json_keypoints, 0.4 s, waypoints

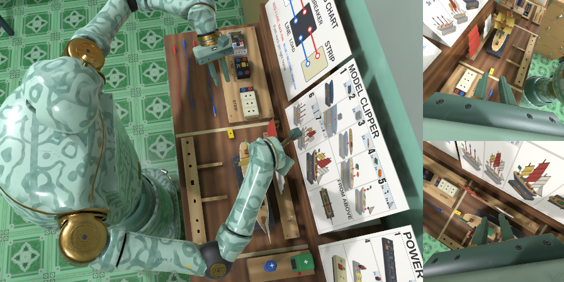R 573 -61 232, 28 25 -93, 69 -73 1, 24. L 458 215 237, 17 -64 -75, -97 -25 -1, 24. Base. Camera 372 -375 1225, 2 37 -93, 99 -14 -3
{"right": {"points": [538.8, -91.3, 342.5, 557.6, -45.0, 231.3, 587.8, -76.9, 231.8]}, "left": {"points": [436.8, 292.1, 326.4, 436.3, 209.4, 236.7, 478.7, 220.5, 237.1]}, "base": [0.0, 0.0, 0.000]}

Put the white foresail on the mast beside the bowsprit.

{"right": {"points": [559.2, -85.4, 320.6, 599.6, -53.5, 209.9, 611.0, -96.1, 210.6]}, "left": {"points": [436.6, 292.1, 326.5, 436.1, 209.4, 236.8, 478.6, 220.4, 237.1]}, "base": [0.1, -0.2, 0.000]}
